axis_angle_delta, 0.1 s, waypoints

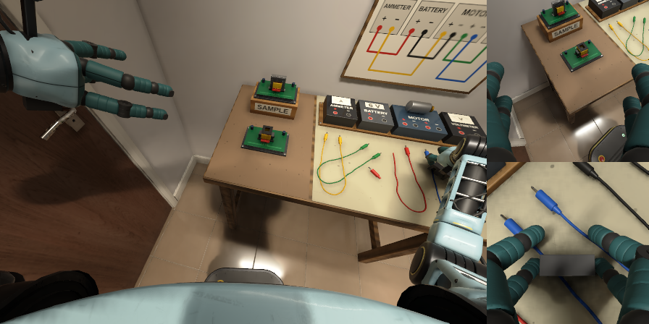R 483 -660 36, 33 -53 -78, -85 -53 1, 38, tips 19 -28 131, 19 26 130, -19 33 131, -19 -34 131. L 389 180 381, 64 -52 -57, -66 -75 -4, 112, tips 19 66 131, 19 -66 131, -19 -66 131, -19 66 131. Base. Camera 124 2 557, 56 2 -83, 3 -100 0

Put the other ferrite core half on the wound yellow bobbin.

right position: 0.0 0.0 2.1; rotation: 0.00 -0.76 -0.65 0.7; gripper: 4.4; thumb: 0.0 -0.2 0.0; index: 0.0 0.4 0.0; middle: 0.0 -0.6 0.0; ring: 0.0 0.9 -0.1
left position: 0.0 -0.1 0.0; rotation: 0.02 -1.00 0.00 0.1
base: 0.0 0.0 0.0
